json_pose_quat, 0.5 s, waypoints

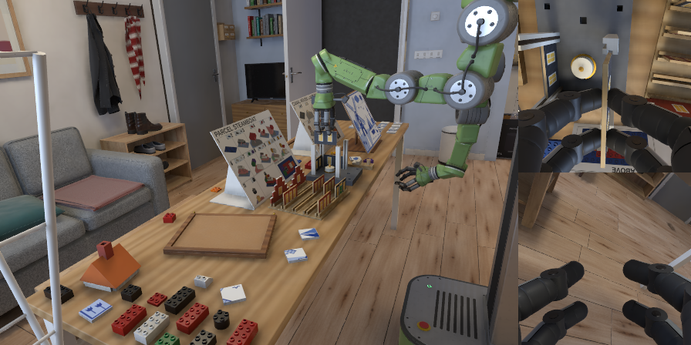R 322 -364 636, 88 -22 -42, 5 -84 55, 29, tips 18 -23 147, 18 22 147, -18 22 147, -18 -22 147. L 555 46 963, 0 -6 -100, 0 100 -6, 0, tips 19 7 146, 18 -7 146, -18 -7 146, -18 7 146. Base. Camera 130 1302 1278, 47 -81 -34, -87 -48 -7
{"right": {"position": [0.322, -0.364, 0.636], "rotation": [0.232, 0.826, 0.168, 0.486], "gripper": 0.029, "thumb": [0.018, -0.023, 0.147], "index": [0.018, 0.022, 0.147], "middle": [-0.018, 0.022, 0.147], "ring": [-0.018, -0.022, 0.147]}, "left": {"position": [0.555, 0.046, 0.963], "rotation": [0.002, -0.001, 1.000, -0.031], "gripper": 0.000, "thumb": [0.019, 0.007, 0.146], "index": [0.018, -0.007, 0.146], "middle": [-0.018, -0.007, 0.146], "ring": [-0.018, 0.007, 0.146]}, "base": [0.000, 0.000, 0.000]}

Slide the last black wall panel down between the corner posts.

{"right": {"gripper": 0.030, "index": [0.018, 0.023, 0.147], "middle": [-0.018, 0.023, 0.147], "ring": [-0.018, -0.023, 0.147]}, "left": {"position": [0.554, 0.046, 0.899], "rotation": [0.003, 0.000, 0.999, -0.035], "thumb": [0.019, -0.008, 0.138], "index": [0.018, 0.013, 0.134], "middle": [-0.018, 0.016, 0.134], "ring": [-0.018, -0.016, 0.133]}}
